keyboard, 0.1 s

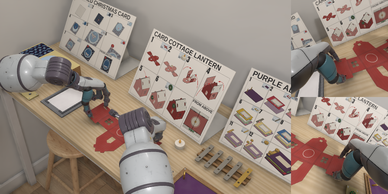R 13 968 925, -10 99 11, 69 0 72, 42, tips 22 15 153, 20 102 155, 8 55 79. L -190 967 1122, 11 99 -10, -66 0 -75, 44, tips 21 -14 153, 21 -101 154, 8 -56 78. Base. Camera 1006, 0 63 78, 100 0 0

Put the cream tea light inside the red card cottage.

R> a1 r1 w1 k1 l1 x15 L> d1 r1 s1 i1 j1 x16
